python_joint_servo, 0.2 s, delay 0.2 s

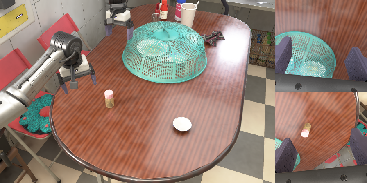R joints 64 34 -65 119 75 -100 125, 440 -100 314, 3 13 -99, -73 -67 -11, 94. L joints 58 55 -55 123 78 -99 147, 443 250 329, 7 -10 -99, -99 6 -8, 94. Torso joints 419. Base. Camera 888 -699 925, -26 70 -67, 93 36 1
right.servo_j([1.109, 0.595, -1.139, 2.074, 1.301, -1.754, 2.179])
right.gripper.move(0.094)
left.servo_j([1.013, 0.961, -0.961, 2.144, 1.363, -1.725, 2.564])
left.gripper.move(0.094)
torso.move(0.419)
base.move(0.000, 0.000, 0.000)

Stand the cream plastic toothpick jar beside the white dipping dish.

right.servo_j([1.065, 0.656, -1.114, 2.162, 1.192, -1.614, 2.056])
left.servo_j([0.855, 0.984, -0.927, 2.220, 1.223, -1.495, 2.794])
